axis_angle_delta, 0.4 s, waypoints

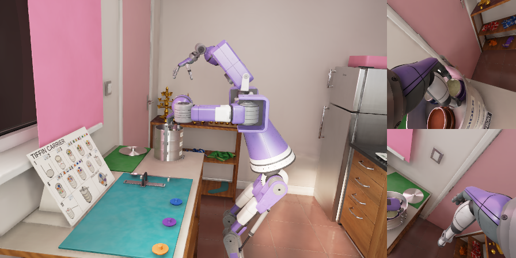R 464 -370 480, 0 0 -100, 100 0 0, 96, tips 15 -12 123, 21 106 124, 4 106 125, -13 107 122. L 479 -163 164, 0 0 -100, -77 64 0, 40, tips 15 -9 124, 15 -84 125, 6 -44 73, -10 -40 65. Base. Camera 197 1581 623, 9 -97 -24, -99 -10 6

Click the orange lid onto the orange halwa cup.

right position: 0.0 0.1 0.1; rotation: 0.21 0.95 -0.22 0.1
left position: 0.0 1.3 5.2; rotation: -0.14 0.46 -0.87 0.7; thumb: 0.0 -0.1 0.0; index: 0.0 0.0 0.0; middle: 0.0 0.0 0.0; ring: 0.0 0.0 0.0
base: 0.0 0.0 0.0
